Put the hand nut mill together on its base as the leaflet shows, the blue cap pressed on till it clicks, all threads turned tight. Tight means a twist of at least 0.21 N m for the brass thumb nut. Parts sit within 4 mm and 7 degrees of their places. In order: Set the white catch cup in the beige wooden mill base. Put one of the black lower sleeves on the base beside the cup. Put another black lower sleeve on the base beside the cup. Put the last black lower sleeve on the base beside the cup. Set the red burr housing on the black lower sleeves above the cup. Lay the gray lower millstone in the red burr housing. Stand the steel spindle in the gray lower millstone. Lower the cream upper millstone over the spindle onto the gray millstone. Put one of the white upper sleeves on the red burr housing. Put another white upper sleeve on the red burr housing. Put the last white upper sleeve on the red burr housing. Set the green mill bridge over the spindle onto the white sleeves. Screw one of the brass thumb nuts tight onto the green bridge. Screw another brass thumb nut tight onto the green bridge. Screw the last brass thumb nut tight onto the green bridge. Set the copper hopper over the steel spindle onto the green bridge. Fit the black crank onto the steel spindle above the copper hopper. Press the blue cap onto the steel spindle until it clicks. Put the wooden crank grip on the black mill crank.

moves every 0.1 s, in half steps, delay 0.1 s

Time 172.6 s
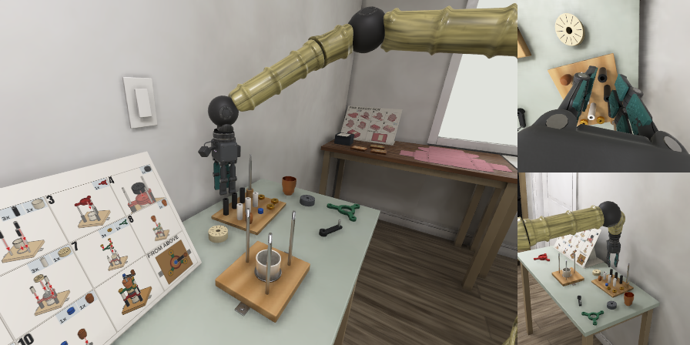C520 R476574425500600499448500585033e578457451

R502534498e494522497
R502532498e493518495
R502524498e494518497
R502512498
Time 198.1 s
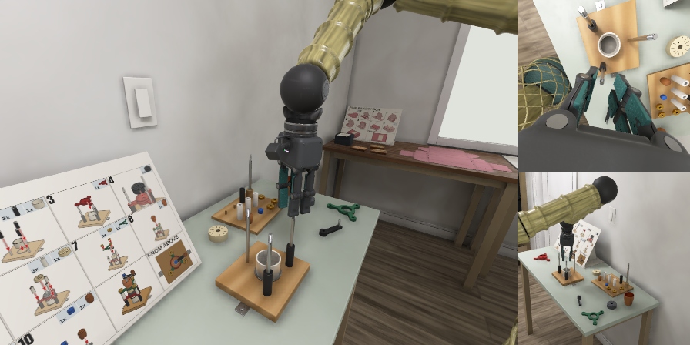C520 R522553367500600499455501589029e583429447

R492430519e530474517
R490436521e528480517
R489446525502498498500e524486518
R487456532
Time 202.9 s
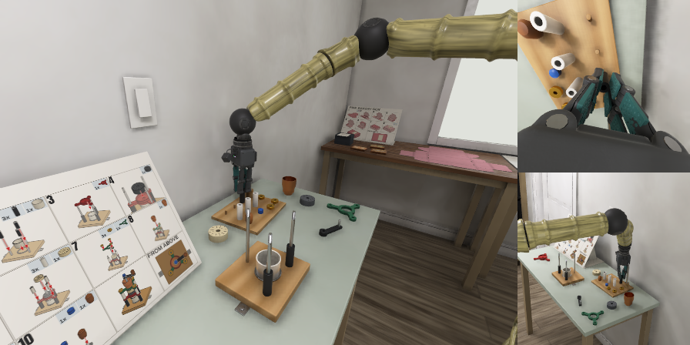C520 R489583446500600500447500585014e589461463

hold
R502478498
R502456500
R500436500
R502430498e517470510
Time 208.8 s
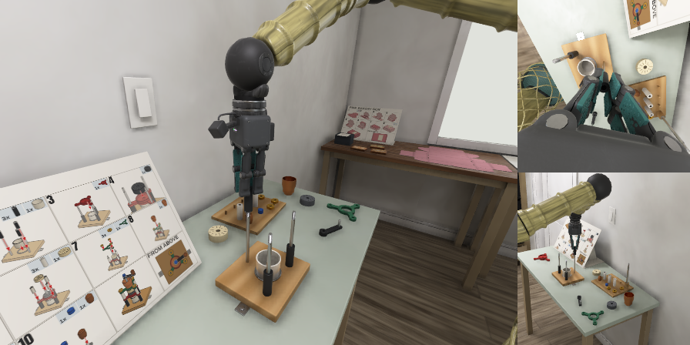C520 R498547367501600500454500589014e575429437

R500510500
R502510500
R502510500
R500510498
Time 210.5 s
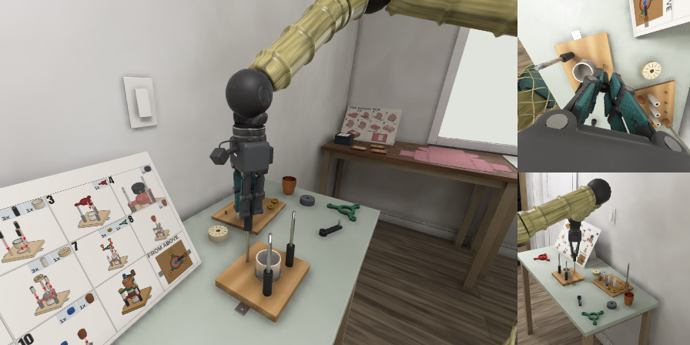C520 R498560367501600500454500589014e572435435

R500564500e483534490
R500562500500502502500e483536490
R502562500
R500550500
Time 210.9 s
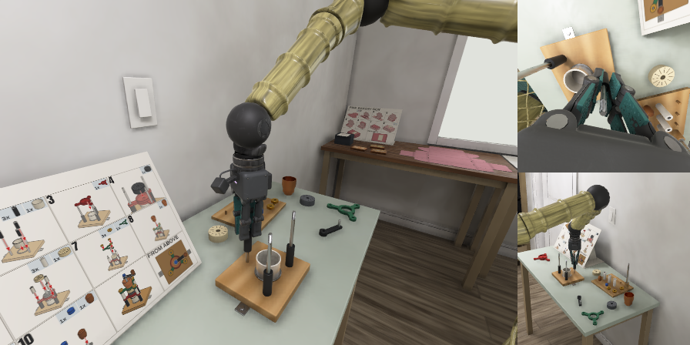C520 R498575367501600501455500589014e568443433

R500534500
R502516500
R502504500
hold
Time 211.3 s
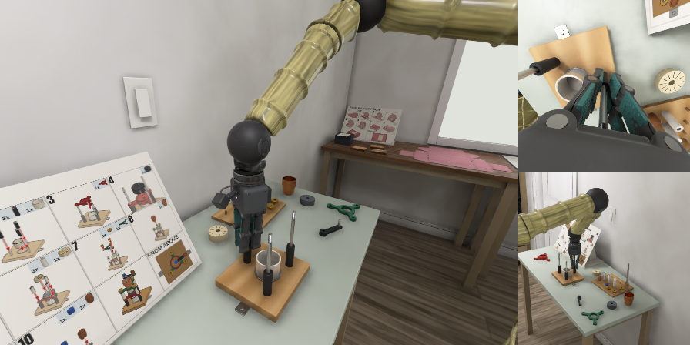C520 R498581367500600500455500589014e566448431

hold
R500500500500500500515
hold
hold
hold
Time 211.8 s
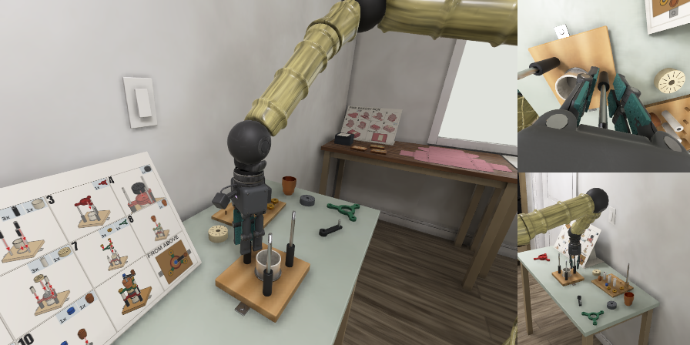C520 R498581367500600500455500589029e566448431

R500488498
R500470498
R502450498e513476513
R502436500e518470516
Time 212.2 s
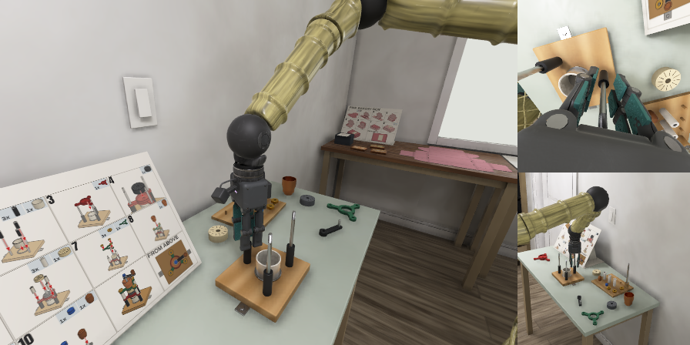C520 R498577367500600500455500589029e566445431

R500428500e520464516
R500428498e517462510
R497430492e515464504
R495434487e512468501
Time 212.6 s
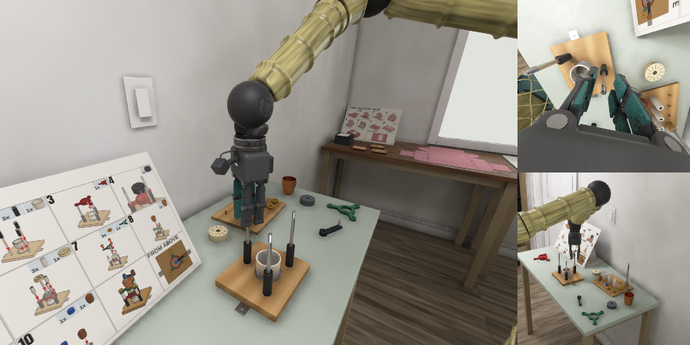C520 R498561367500600500455500589029e570438434

R494442483e505474493
R491452477e499478486
R486464467e492486479
R481470458500502500500
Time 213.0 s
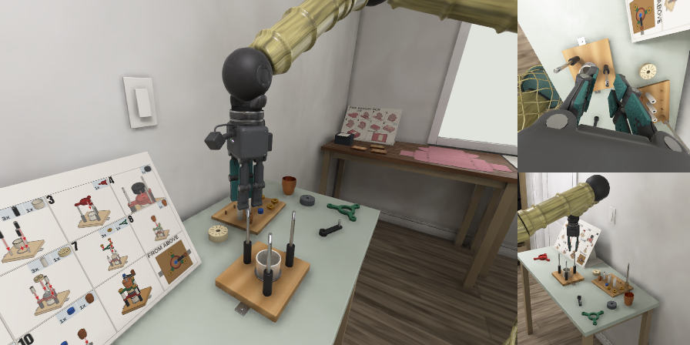C520 R496550363500600500455500589029e572432433

R481480452500504500503
R480490448
R478502440500502500512e471510453
R473510435500504500500e466518447
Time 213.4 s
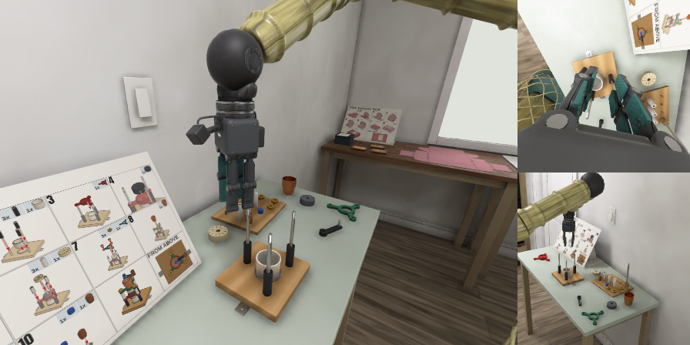C520 R492546352500600500457500590035e568430425

R470520429500504500513e463524440
R470528423500504500500
R469538415500506500517
R464546407498506502500e459542416
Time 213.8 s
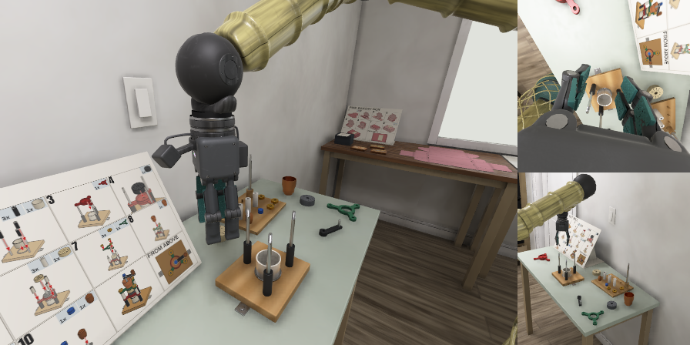C520 R485551336501600501460500592058e560435412

R462554404498506502516e461554414
R459558402500506502500e464560405
R459560400500506502500e467566399
R461558398498508502500e473568398
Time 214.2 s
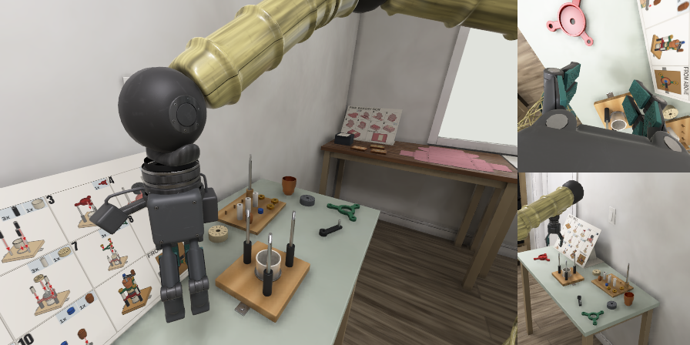C520 R476563314501600501464500593082e552446391

R461558402498508502500e479572398
R460558404e487578397
R465556415500504502500
R472552431
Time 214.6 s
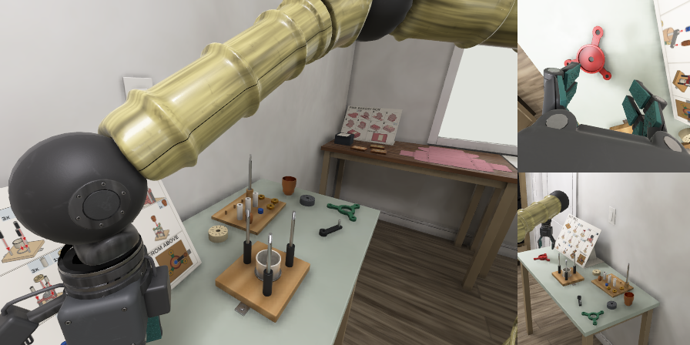C520 R468576293501600500468500595082e547463368

R481546454500502502500
R490538477
R495526492
hold
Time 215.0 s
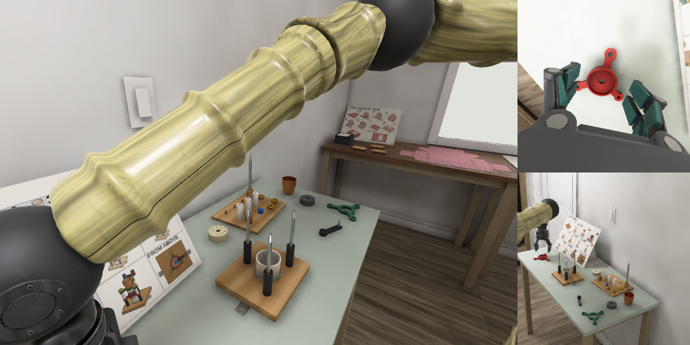C520 R465585284501600500470500595082e548475353

hold
hold
R500500502
hold
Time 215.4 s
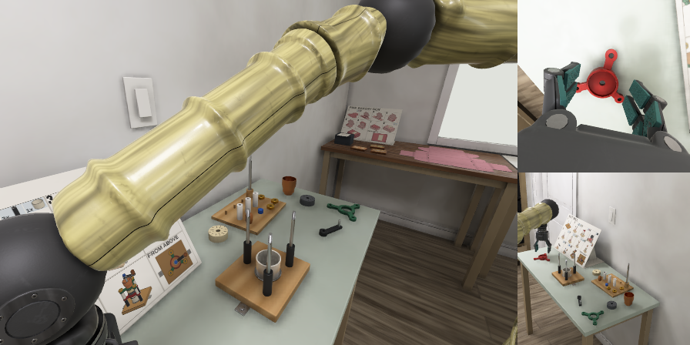C520 R464586284500600500469500595082e548476353

hold
R500500500
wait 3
R498512500
R498526500
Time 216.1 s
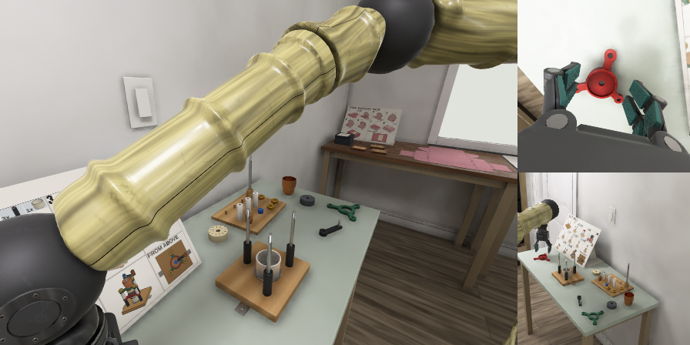C520 R464586284500600500470500595082e548476353

R498538500
R498540500
R500534500e504534498
R500526498e504528498
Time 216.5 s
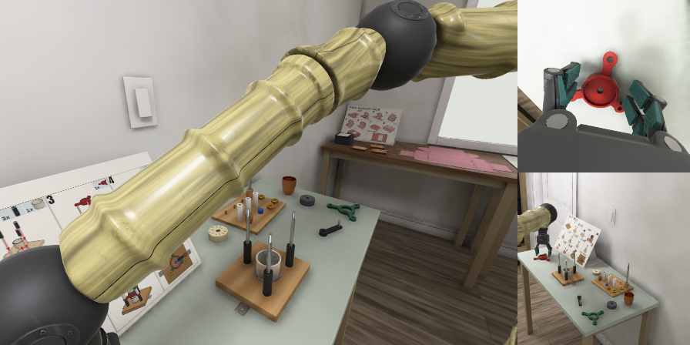C520 R464594284500600500469500595082e549482350

R500514500e502514498
hold
hold
hold
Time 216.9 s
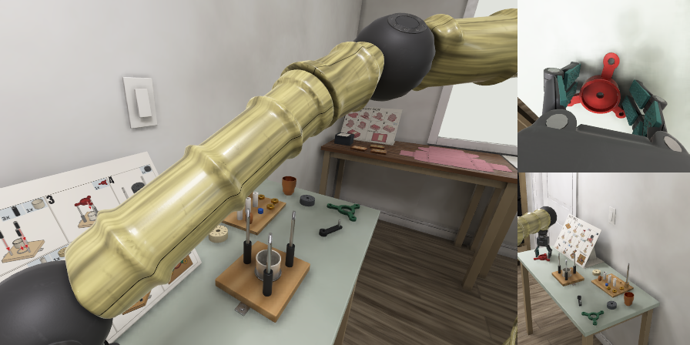C520 R464597284500600500469500595082e549486350

R500498500500500500477
hold
R500500500
hold
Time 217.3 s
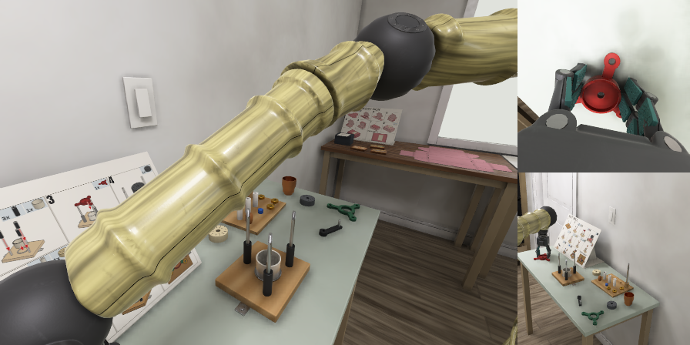C520 R464597284500600500469500595065e549486350

R500500500
R500500500500500500493
R500500500500500500504
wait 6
R500500498
hold
hold
hold
R502480500
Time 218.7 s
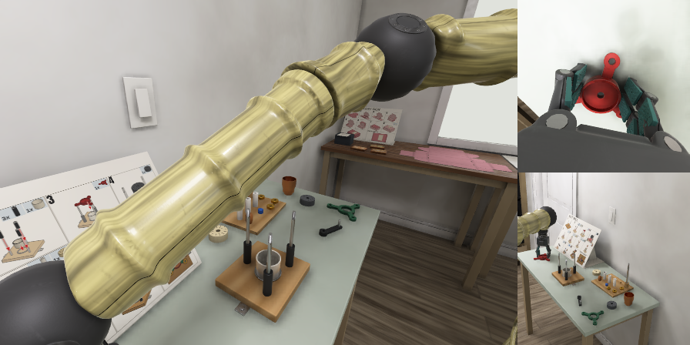C520 R464597284500600500469500595065e549486350

R502458502
R503438506500502500500
R507428511500504500500
R510426517500508500500
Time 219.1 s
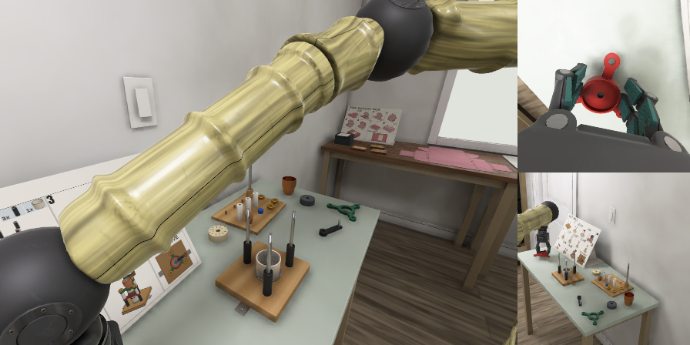C520 R464587284500600500471500596065e548479352

R512432523500510498500
R515438531500512498500e501442550
R520440536500514498500e502442552
R525444542500516498500e506438556
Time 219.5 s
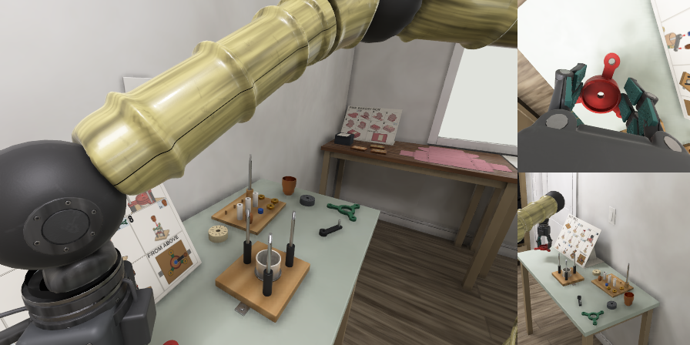C520 R467573290500600500479500598065e547464362

R527448547500520500500e508438559
R530452555500522500500
R535454563500524498500
R537458568500526498500
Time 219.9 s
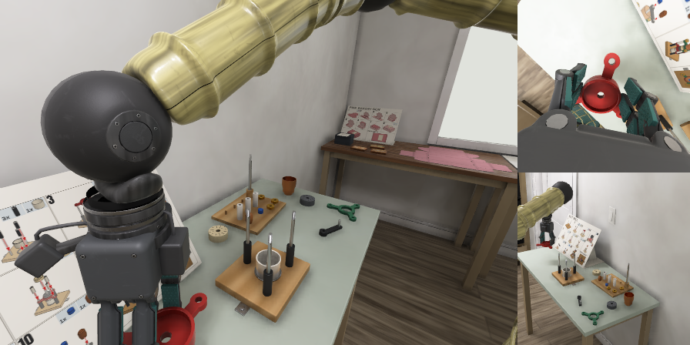C520 R473562301499600500494500600065e549450375

R542464574502528498500e521444568
R547468583502530498500e526446576
R550470593500534498500e533442579
R555472601500536498500e539440582
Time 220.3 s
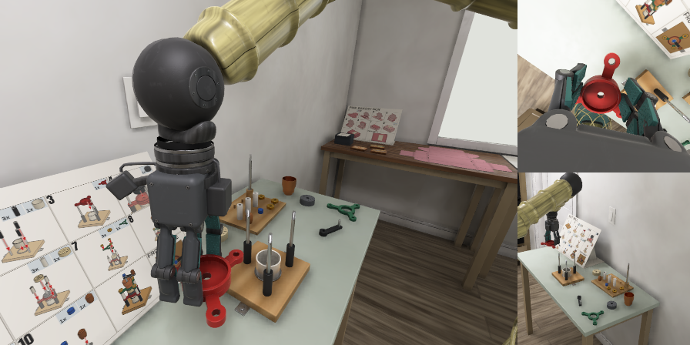C520 R483554319499600500516500599065e554436390

R557472605502536498500e545442582
R560472606502534498500e549444581
R559474604502532498500e553450581
R555480597500526498500e550460575
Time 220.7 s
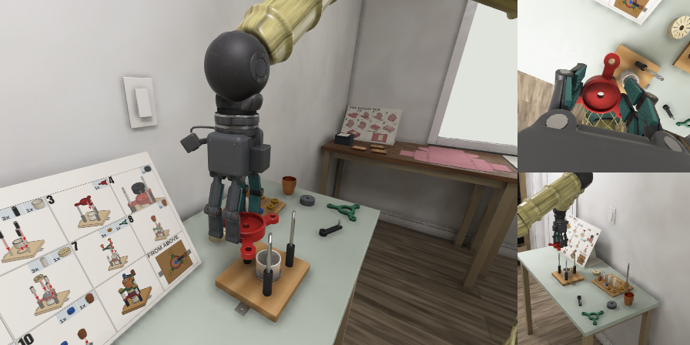C520 R496548342499600500542500591065e564423409

R548490587500518498500e545472564
R535504569502512498500e531486547
R527518547502508500500e518498532
R515526527502504500500
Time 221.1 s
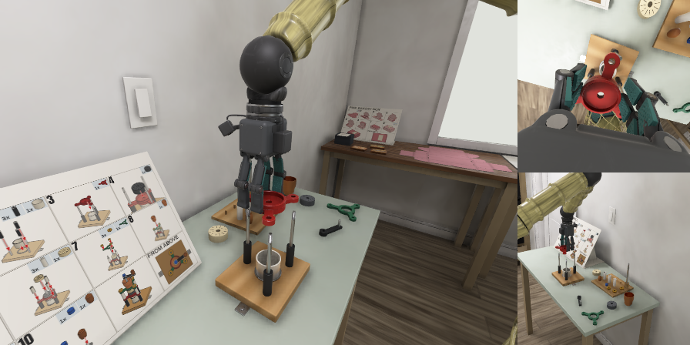C520 R505548359500600500553500585065e573416423

R507526513
R500516504
hold
hold
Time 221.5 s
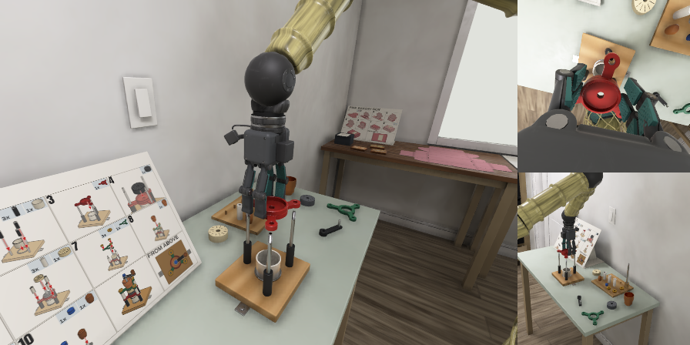C520 R506552362500600500554500584065e573418425

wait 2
R500500500
R502504500
R502508500
R500510500498502500500
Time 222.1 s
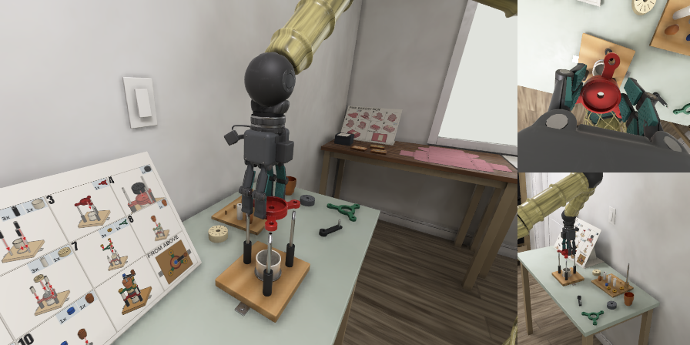C520 R506553362500600500554500584065e573418425

R500510500
R502510500
R502510500
R500508500
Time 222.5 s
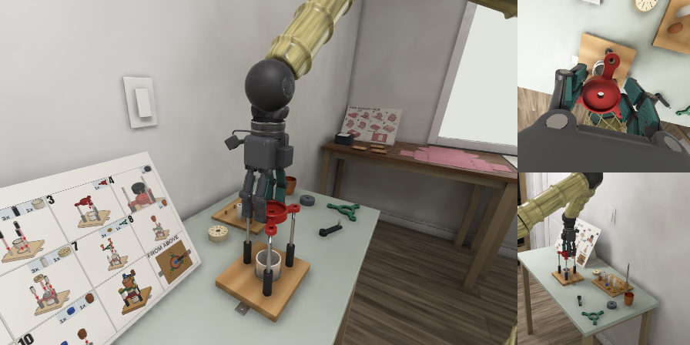C520 R506555362500600500555500584065e572419425

R500508498
R500508498
R500510500e498510504
R500510500
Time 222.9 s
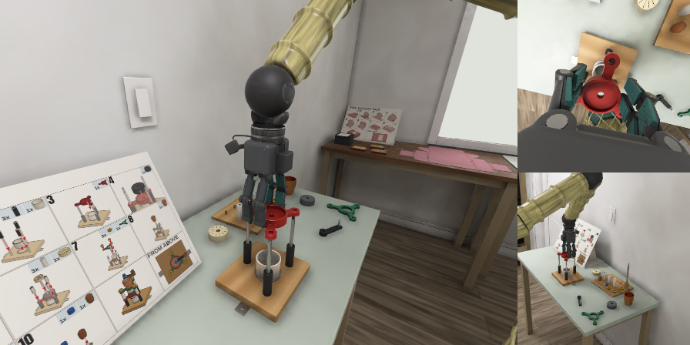C520 R506557362500600500555500584065e572420424

R502510500
R502508500
R502508498
R500510498
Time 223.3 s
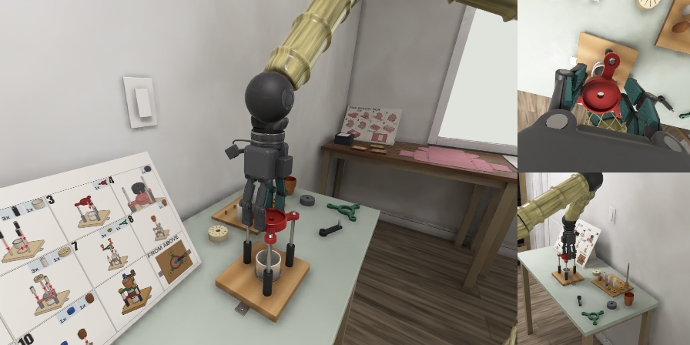C520 R506560362500600500555500584065e571422424

R500510500
hold
hold
hold
